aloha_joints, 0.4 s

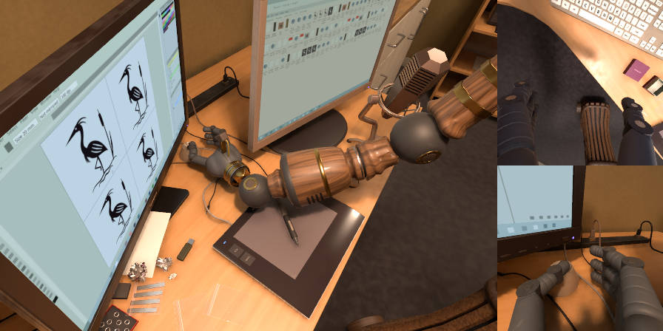R joints 14 11 51 -89 -56 -163, 587 -558 46, 46 -89 -9, -87 -47 15, 31, tips 0 -26 145, 23 23 147, 0 23 147, -23 23 147. L joints 49 0 57 0 -106 90, 698 237 190, 0 0 -100, 0 -100 0, 126, tips 0 76 145, 23 -74 147, 0 -74 147, -23 -74 147. Torso joints 797. Camera 607 65 582, -17 -68 -71, -98 18 7
[0.859, 0.000, 0.990, 0.000, -1.850, 1.571, 1.00, 0.000, 0.076, 0.145, 0.023, -0.074, 0.147, 0.000, -0.074, 0.147, -0.023, -0.074, 0.147, 0.245, 0.194, 0.890, -1.545, -0.979, -2.838, 0.25, 0.000, -0.026, 0.145, 0.023, 0.023, 0.147, 0.000, 0.023, 0.147, -0.023, 0.023, 0.147, 0.797]

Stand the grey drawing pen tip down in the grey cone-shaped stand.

[0.859, 0.001, 0.992, 0.001, -1.850, 1.571, 1.00, 0.000, 0.076, 0.145, 0.023, -0.074, 0.147, 0.000, -0.074, 0.147, -0.023, -0.074, 0.147, 0.185, 0.187, 1.051, -1.478, -1.002, -2.850, 0.25, 0.000, -0.025, 0.145, 0.023, 0.023, 0.147, 0.000, 0.024, 0.147, -0.023, 0.023, 0.147, 0.797]
